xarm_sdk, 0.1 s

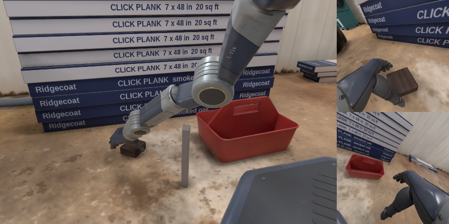R 350 -8 422, 9 21 -97, 93 34 16, 96, tips 15 -12 123, 21 106 124, 4 106 125, -13 107 122, -28 104 102. L 299 728 41, 41 9 -91, 10 -99 -5, 96, tips 15 11 123, 21 -104 125, 4 -104 125, -13 -105 122, -27 -101 104. Camera -293 186 542, 78 47 -41, 51 -86 -1
right.set_servo_cartesian([349.6, -8.3, 422.1, 170.7, -9.5, 111.6])
right.set_gripper_position(850)
right.move_thumb(14.9, -12.0, 123.1)
right.move_index(21.1, 105.6, 124.2)
right.move_middle(3.9, 106.3, 125.3)
right.move_ring(-12.6, 106.7, 121.6)
right.move_little(-28.2, 104.3, 102.2)
left.set_servo_cartesian([298.9, 727.5, 40.9, -176.6, -24.6, 4.3])
left.set_gripper_position(850)
left.move_thumb(14.7, 10.8, 123.4)
left.move_index(21.2, -104.2, 124.5)
left.move_middle(3.8, -104.3, 125.4)
left.move_ring(-12.5, -104.7, 121.7)
left.move_little(-27.4, -101.4, 103.9)

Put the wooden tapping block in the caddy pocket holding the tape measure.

right.set_servo_cartesian([349.6, -8.2, 422.1, 170.6, -9.5, 111.6])
left.set_servo_cartesian([301.2, 728.4, 31.7, -176.7, -24.6, 3.9])
left.set_gripper_position(647)
left.move_thumb(14.7, -3.9, 124.3)
left.move_index(21.1, -89.0, 125.7)
left.move_middle(3.8, -91.9, 125.4)
left.move_ring(-12.5, -92.3, 121.7)
left.move_little(-27.4, -90.9, 109.1)
